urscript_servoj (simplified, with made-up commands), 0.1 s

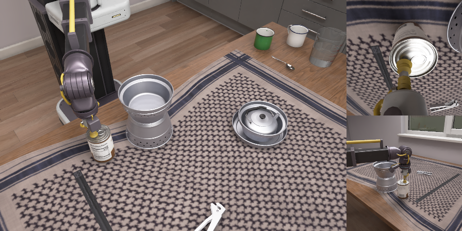R joints 26 89 114 143 0 -89 -26, 715 -318 114, 0 0 -100, 0 100 0, 0. Torso joints 582. Camera 1305 -492 774, -54 45 -71, 64 77 0
servoj([0.4468, 1.5505, 0.114, 0.143, -0.0002, -1.5506, -0.4460])
rq_move(255)
set_torso([0.582])

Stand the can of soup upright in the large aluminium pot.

servoj([0.4468, 1.5398, 0.114, 0.143, -0.0001, -1.5396, -0.4461])
